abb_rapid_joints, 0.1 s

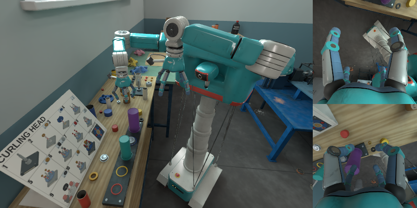R joints 68 74 -66 112 -89 85 84, 422 -323 184, 0 1 -100, -85 53 1, 66, tips 0 -40 123, 40 0 123, 0 40 123, -40 0 123. L joints 106 23 -66 78 -76 100 -10, 418 -23 356, 0 0 -100, 0 -100 0, 126, tips 0 73 123, 73 0 123, 0 -73 123, -73 0 123. Torso joints 529. Base. Camera 902 287 663, -64 -51 -57, -63 77 2
T_ROB_R: MoveAbsJ [67.9,74.1,-66.0,112.0,-88.6,85.2,84.3], vmax, fine, tool0;
T_ROB_R: g_MoveTo 66.1;
T_ROB_R: Set_thumb [0.0,-39.7,123.0];
T_ROB_R: Set_index [39.6,0.0,123.0];
T_ROB_R: Set_middle [0.0,39.8,123.1];
T_ROB_R: Set_ring [-39.9,0.0,123.1];
T_ROB_L: MoveAbsJ [105.5,22.7,-66.1,78.3,-75.5,100.4,-10.1], vmax, fine, tool0;
T_ROB_L: g_MoveTo 126.1;
T_ROB_L: Set_thumb [0.0,72.7,123.1];
T_ROB_L: Set_index [72.8,0.0,123.1];
T_ROB_L: Set_middle [0.0,-72.8,123.1];
T_ROB_L: Set_ring [-72.8,0.0,123.1];
Set_torso [528.6];
Set_base [0.0,0.0,0.0];

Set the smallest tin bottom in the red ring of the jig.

T_ROB_R: MoveAbsJ [63.6,83.9,-64.8,117.3,-87.1,82.6,86.8], vmax, fine, tool0;
T_ROB_R: g_MoveTo 66.5;
T_ROB_R: Set_thumb [0.0,-39.3,122.9];
T_ROB_R: Set_index [39.9,0.0,123.0];
T_ROB_R: Set_middle [0.0,39.6,123.1];
T_ROB_R: Set_ring [-40.4,0.0,123.0];
